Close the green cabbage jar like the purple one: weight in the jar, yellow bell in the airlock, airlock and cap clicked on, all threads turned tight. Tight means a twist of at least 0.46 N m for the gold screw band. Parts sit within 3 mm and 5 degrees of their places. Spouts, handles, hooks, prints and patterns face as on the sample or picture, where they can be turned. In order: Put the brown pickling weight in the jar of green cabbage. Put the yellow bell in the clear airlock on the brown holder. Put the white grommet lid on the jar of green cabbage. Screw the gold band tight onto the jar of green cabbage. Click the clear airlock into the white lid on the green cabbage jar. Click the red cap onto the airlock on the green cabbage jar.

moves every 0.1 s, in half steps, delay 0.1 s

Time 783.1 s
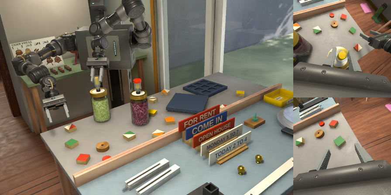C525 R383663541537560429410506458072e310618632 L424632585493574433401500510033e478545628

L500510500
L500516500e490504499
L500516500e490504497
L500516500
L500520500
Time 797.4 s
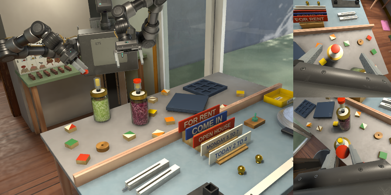C525 R412617587566575496494499400039e309587598 L471610578516574435403500476110e510533646

R500504506
hold
R500500500
hold
R504500499
R511502499
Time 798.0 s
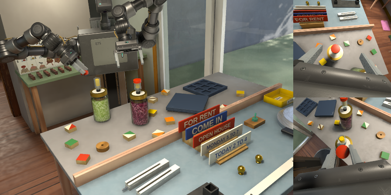C525 R412618588566575497496500400039e308588598 L472610578516574435403500476110e510533646

R523504500
R539506500e528492481
R551508497499500498500
R555508496
R548510499
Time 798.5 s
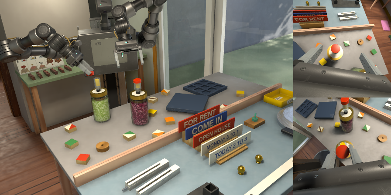C525 R422620588567574497496500400039e317587593 L472610578516574435403500476110e510533646

R533514501
R518516501
R506520500
R502520501
R500518500
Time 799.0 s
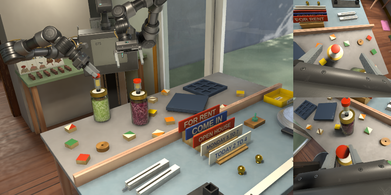C525 R427624587567574497496500400039e321589590 L472610578516574435403500476110e510533646

R500512500
hold
hold
hold
R500506500
R500512500
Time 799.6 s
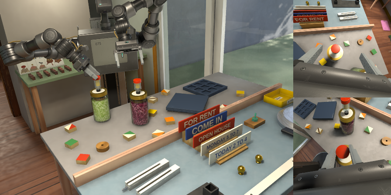C525 R427627587567574497496499400039e321591590 L472610578516574435403500476110e510533646

R502518501
R502520501
R502524501
R502528501
R502530501
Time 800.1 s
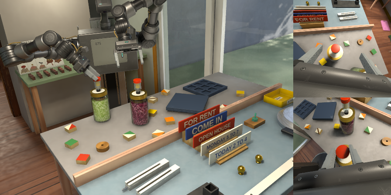C525 R427628587569573496496498400039e320593590 L471610579516574434403500476110e510533646

hold
hold
hold
R500516500
R500510500
R500504500
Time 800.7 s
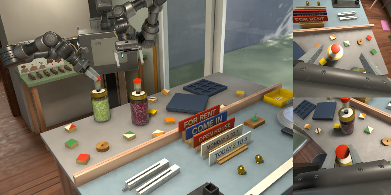C525 R427629587568573496496499400039e320593590 L472610579516574434403500476110e510533646

R500500500
R500498500
hold
hold
R500498500502500501517
hold
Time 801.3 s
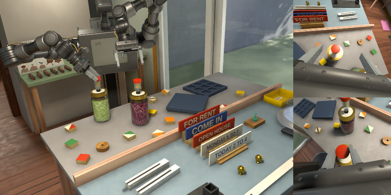C525 R427629587567574497496499400039e321593590 L472610578516574435403500476110e510533646

hold
hold
R496494501
R491484502
R487466503500500500540
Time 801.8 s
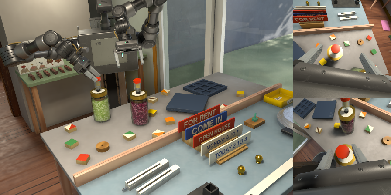C525 R427628587567574497496500400056e320592590 L472610578516574435403500476110e510533646

R481442501498500499540
R484418500499500502540
R496400501e507434512
R506396502500500500500e515430512
R510404501
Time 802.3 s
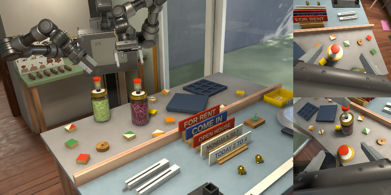C525 R423612587567574497496500400110e319582593 L471610578516574435403500476110e510533646

R506424500
R504448499
R502474499
R502490501
hold
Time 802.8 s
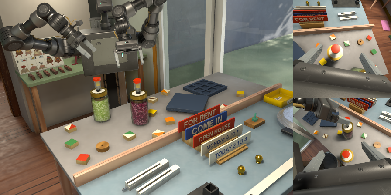C525 R424595588567574497496500400110e323572595 L472610578516574435403500476110e510533646

hold
R500500500
hold
hold
hold
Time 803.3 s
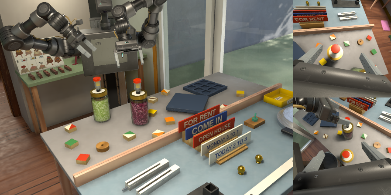C525 R425594588567574497496500400110e323571595 L472610578516574435403500476110e510533646

hold
hold
hold
hold
hold
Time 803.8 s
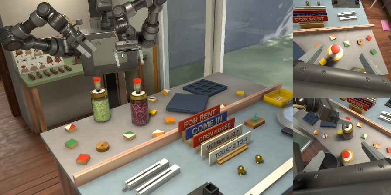C525 R425595588567574497496500400110e323571595 L472610578516574435403500476110e510533646

done
